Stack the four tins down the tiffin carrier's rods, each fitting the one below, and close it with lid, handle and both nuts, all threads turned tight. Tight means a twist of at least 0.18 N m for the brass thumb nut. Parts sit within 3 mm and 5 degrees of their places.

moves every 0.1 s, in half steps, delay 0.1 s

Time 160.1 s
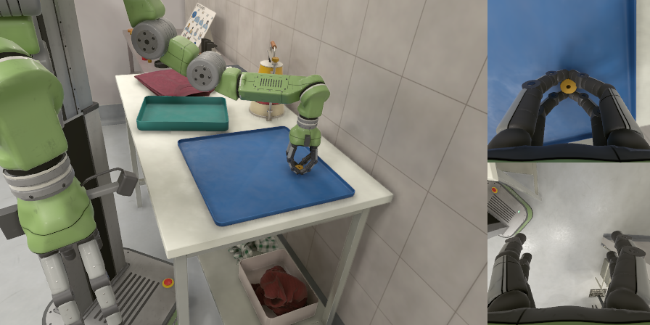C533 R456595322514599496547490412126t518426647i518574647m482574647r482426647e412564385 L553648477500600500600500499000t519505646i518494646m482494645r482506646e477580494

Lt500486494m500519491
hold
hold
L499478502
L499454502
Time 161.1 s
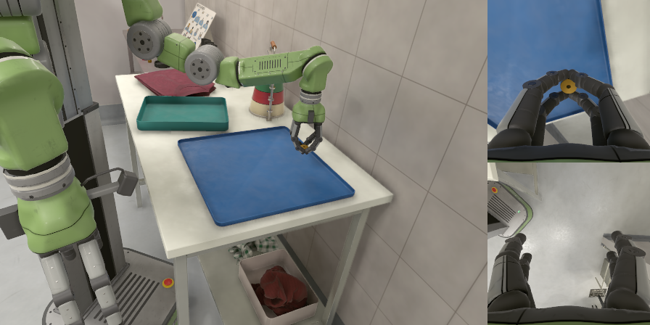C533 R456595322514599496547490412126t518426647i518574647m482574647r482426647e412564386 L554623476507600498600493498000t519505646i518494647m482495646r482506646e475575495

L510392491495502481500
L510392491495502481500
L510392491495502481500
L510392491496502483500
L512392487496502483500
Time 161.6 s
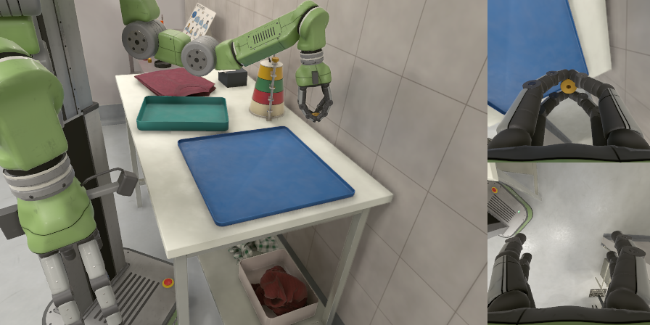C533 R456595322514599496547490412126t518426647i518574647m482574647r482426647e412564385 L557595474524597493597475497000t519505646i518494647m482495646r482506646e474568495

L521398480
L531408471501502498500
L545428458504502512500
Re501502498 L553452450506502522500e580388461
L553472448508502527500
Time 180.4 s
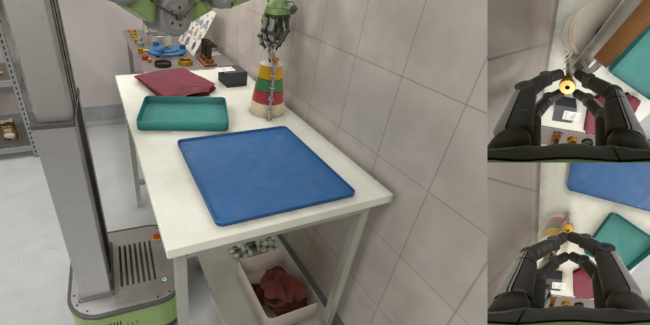C533 R533577573500600500419500441000t518492646i518505646m482507646r482493646e479530519 L533589617500600500420500440014t519515647i518485647m482485647r482515647e463542587

R510540485
R505540487i500496499
R499532493 L497496497500502500500t500497500i500503500m500503500r500497500
R495526496500502500500 L496492500500506500500t500494500i500505500m500505500r500495500
R497520497500512500500 L497490503500514500500i500505500m500505500r500494500
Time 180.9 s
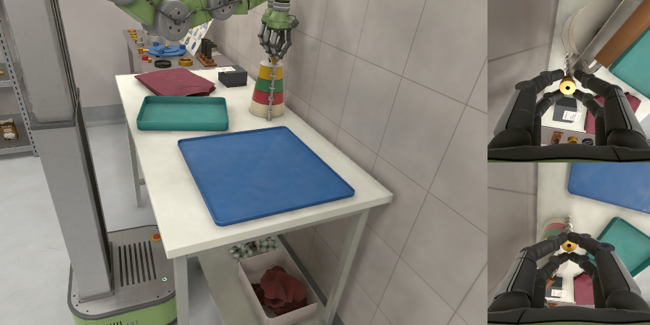C533 R535587571500600500419500442000t518492646i518505646m482506646r482494646e480537518 L533589617500600500419499442009t519512647i518487647m482487647r482513647e463542588

R497512497500546500500e506506502 L497492501501546498500t500494500i500505500m500505500r500494500e505498504
R498506495500580500500t500505498i500493497m500493498r500507498 L499496497501582498500t500494500i500505500m500505500r500494500
R498504495500600500500t500510495i500486492m500485493r500515493 L499500497500600500500t500499500i500506500m500505500r500494500
R497504497500604500500t500514493i500481489m500480490r500520490 L499498497502604501500t500499500i500503500m500503500r500498500
R497504497500606500500i500481490m500480490 L496498499502604501500t500495497i500508496m500507497r500492496
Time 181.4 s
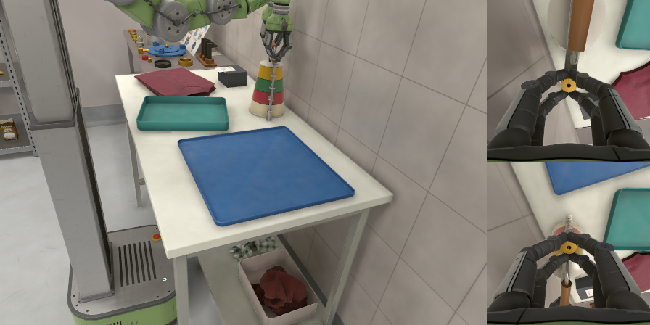C533 R535588571500600500400500504000t519494645i518502644m482506645r482495645e480541518 L533588617500600500400500506000t519507647i518492648m482493647r482507648e463540588

R497502497500596500500r500519491 L496498499500594500500t500491496i500511494m500510495r500488494
R497494497500548500500t500508497i500489495m500486494r500513494 L496488499500546500500t500495497i500507495m500506496r500492495
R497488497499490502500t500499501i500502502m500500501r500499501 L497480497500490500500t500499500i500503500m500502500r500498500
R497488497500436500500i500500501m500499500r500501500 L497482497500436500500t499497498i500507497m500506497r500493497
R497490497500402500500t500506497i500491496m500490496r500509496 L497488497500402500500t499491496i500514494m500514494r500486494
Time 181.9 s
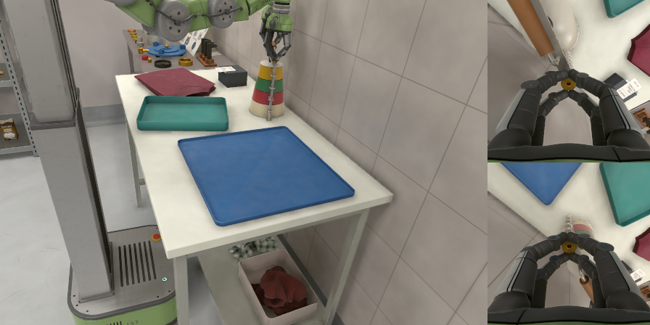C533 R535586571500600500403500525000t519492647i518505647m482507647r482494646e480541519 L533586618500600500404500526000t519506646i518493647m482493647r482506647e462537588

R495496496500388500500t500512494i500483491m500483491r500517491 L495498496500386500500t500488494i500518490m500518491r500481490e507514503
R497498497500390500500t500514493i500480489m500480489r500520489 L497500497500390500500t500487494i500520490m500519490r500480489
R497508497500414500500i500481490m500481490r500519490 L496508499500414500500m500519490
R497516497500452500500 L497516497500452500500i500519490
R498512495501514498500i500482490 L497510497500514500500
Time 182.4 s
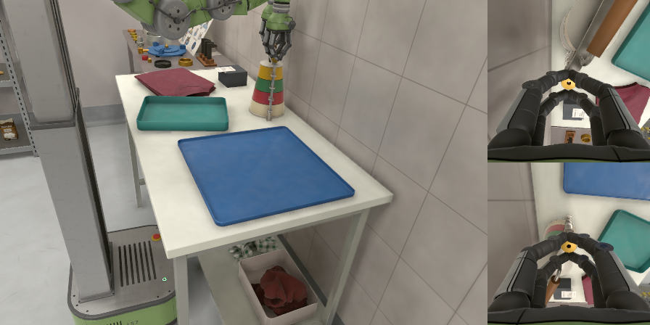C533 R535587572500600500414500450000t519493646i518503646m482505646r482495646e480536518 L533587617500600500413500450000t519505646i518494646m482494646r482505646e463541588

R498510495500570500500 L497508497500570500500
R497510497500600500500 L496506499500598500500
R499510497499606502500 L498506499502606501500
R497508497499606502500 L497504497502608501500
R497508497500598500500i500483491 L497502497500598500500r500483491
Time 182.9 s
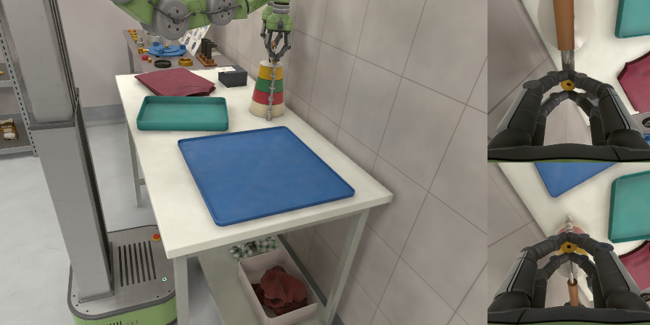C533 R535587571500600500402500522000t519493646i518503645m482506646r482495646e480541519 L533587617500600501403500523000t519503645i518496645m482496645r482503645e463539588

R497500497500550500500t500509496i500489494m500487494r500513494e502518501 L498496499499550502500t500494496i500511494m500511494r500489494e502476501
R497492497499492502500t500502500i500501501m500499501r500501501 L498488499499492502500t500501501i500500501m500500501r500501501
R499492497499438502500t500502499i500498499m500497499r500502499 L497488497500438500500t500498499i500504498m500504498r500495498
R497492497500406500500t500507496i500490495m500489495r500510495 L497492497500404500500t500492496i500511495m500511495r500488494
R496496494501390498500t500513494i500481490m500481490r500519490 L495496496500388500500t500489494i500515492m500515492r500484491
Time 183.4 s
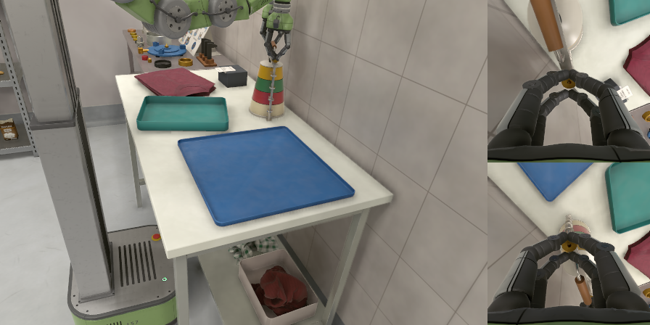C533 R535586572499600500401499515000t519492647i518505646m482507647r482494647e481541519 L533586617500600500401500516000t519505646i518495646m482495646r482505647e463537588

R495498496500390500500t500514493i500480489m500480489r500520489 L494496498500390500500t500488494i500517491m500517491r500482490
R497506497500414500500i500481490r500519490e503482499 L495506496500416500500t500487493i500519490m500519490r500480489
R497514497502452501500i500481490r500519490 L497514497500452500500
R498514495502514501500t500510495i500485493m500485492r500515493 L497512497500514500500
R498512495500570500500t500503499i500496499m500495498r500504498 L497506497502570501500
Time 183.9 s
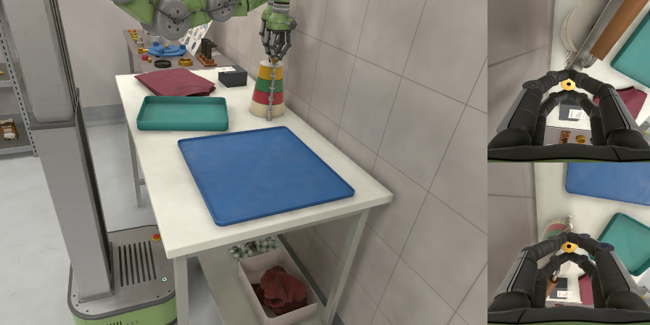C533 R535587571500600500414500448000t519493646i518503645m482505646r482495646e480538518 L533587617500600500414500449000t519505646i518495646m482495646r482505646e463543588

R499510497500600500500t500507497i500490496m500490495r500510495 L498506499502600501500
R499510497500606500500t500512494i500483491m500482491r500517491 L498506499500606500500
R498506495499606502500t500514493i500481490m500480490r500519490 L496504499500606500500
R497504497499598502500 L496504499500596500500r500481490
R499496497500550500500t500509496i500488494m500486494r500513494e506510502 L497496497499550502500t499492496i500513494m500513494r500486493e500472500
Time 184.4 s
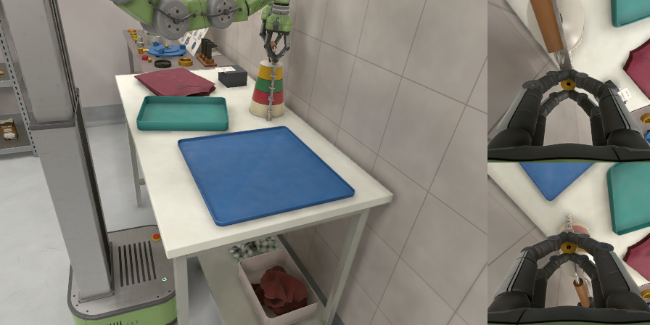C533 R535588571500600500407500538000t519493646i518503645m482504645r482497645e481543519 L533587617501600500408500538000t519505646i518495646m482495646r482505646e462540588

R497488497500492500500t500502500i500501501m500500501r500499502 L497488497499494502500t499499501i500501501m500501501r500499501
R497488497500438500500t500502499i500498499m500498499r500500501 L497488497500438500500t500497499i500506498m500505498r500494498
R497492497500404500500t500508497i500489495m500489495r500508496 L496494499500404500500t500491496i500512494m500512494r500487494
R497496497500388500500t500513493i500481490m500481490r500517490 L496496499500388500500t500488494i500517492m500517492r500482491
R498498495500390500500t500514493i500480489m500479489r500519489 L494498498502390501500t500487493i500519490m500519490r500480489
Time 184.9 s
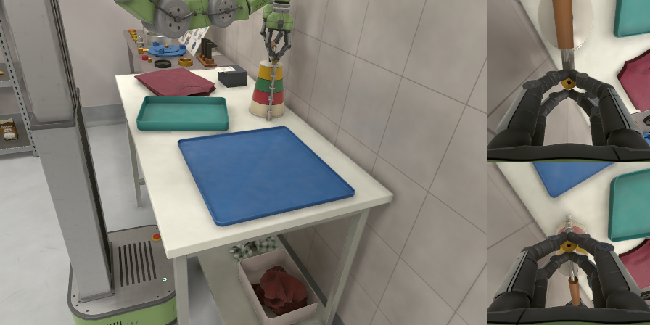C533 R535586572500600500401500485000t519493646i518504646m482506647r482495646e480540519 L533586618500600499401500486000t518505647i518494647m482494646r482506647e463540588

R498506495500416500500r500519490 L495506496502414501500t500486492i500521489m500520489r500479488
R498514495500452500500 L497514497501452498500
R495514496500514500500i500481490 L497512497501514498500t500486493r500479489
R495510496500570500500t500510495i500485493m500484492r500514493 L497508497500570500500
R497508497500600500500t500509496i500488494m500486493r500512494 L497506497499600502500
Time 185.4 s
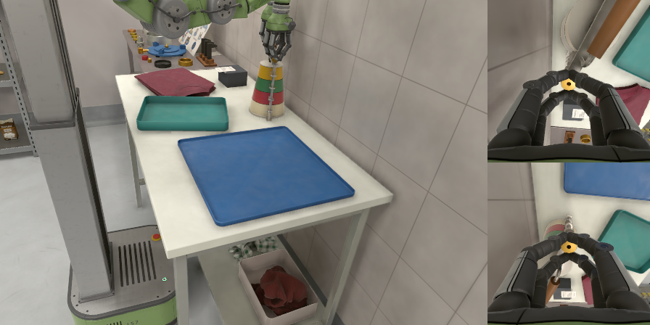C533 R535587571500600500405500467000t519494646i518502645m482506647r482495646e480540519 L533587617501600500405501468000t519505646i518495646m482495646r482505647e463542588

R499508497500606500500t500512494i500483491m500479489r500519490 L496506499499606502500
R500508496500606500500 L496506499500606500500
R500506496499596502500m500479489 L497504497500598500500i500520489m500520490
R500498496499550502500t500508496i500490495m500485493r500513494 L497498497502550501500t500491495i500514492m500514493r500486492
R500490496500494500500t500501501i500503502m500498500r500500501 L499490497501492503500t500499500i500502500m500501500r500499500
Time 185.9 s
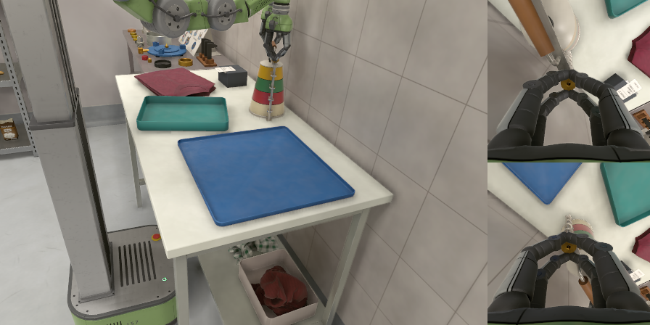C533 R535587571500600500409500542000t519494646i518501645m482506647r482496646e481544519 L533587617501600500410501543000t519505646i518494646m482495646r482505647e463540588

R500490496500438500500t500502499i500499500m500495498r500503499e503496499 L496490499499438502500t500496498i500507497m500507497r500492497e504488501
R497492497500404500500t500507497i500491496m500487494r500511495 L496490499500404500500t500491496i500514494m500514494r500485493e503498503
R495496496500388500500t499514493i500482490m500479489r500520490e502492501 L495496496500388500500t500489495i500516492m500516493r500483492e506512502
R495498496501390498500i500480489m500478488r500521489 L495498496501390498500t500488494i500518491m500517491r500482490
R495510496500414500500t500514493 L495508496500416500500t500487493i500519490m500519490r500480489
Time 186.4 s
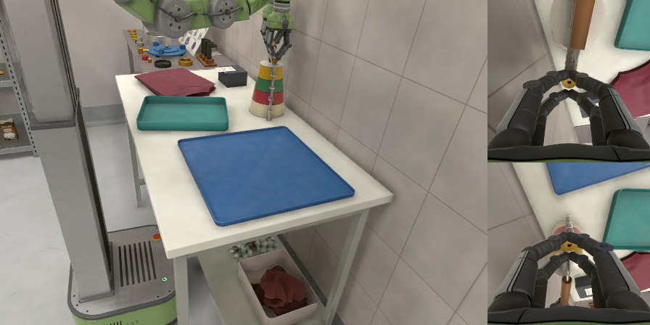C533 R535586571500600500406500466000t518493647i518503646m482506647r482495646e481542519 L533586617500600500406500466000t519505646i518494647m482495647r482505647e463541588

R497514497500452500500i500481490 L497514497500452500500t500486493i500520489m500520489r500479489
R498512495500514500500 L497512497500514500500r500479489
R497512497500570500500 L497508497500570500500
R499510497500600500500 L498508499500600500500
R500508496500606500500 L498508499500606500500e498480499
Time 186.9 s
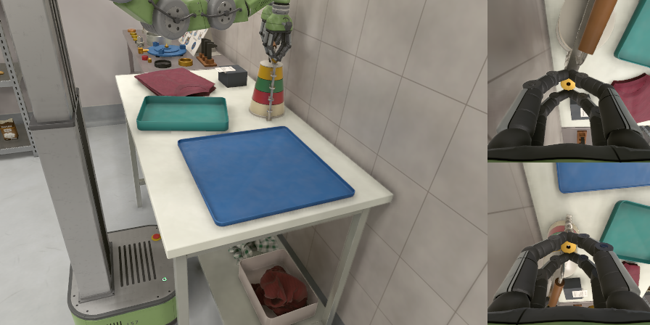C533 R535587571500600500401500485000t519493647i518503646m482506647r482495646e481544519 L533587617501600500401500486000t519505646i518495646m482495646r482505647e463541588

R500506496499606502500 L496506499502606501500
R500506496499600502500 L496506499502600501500
R500506496500566500500 L497506497499566502500
R497506497500528500500 L496506499499528502500
hold
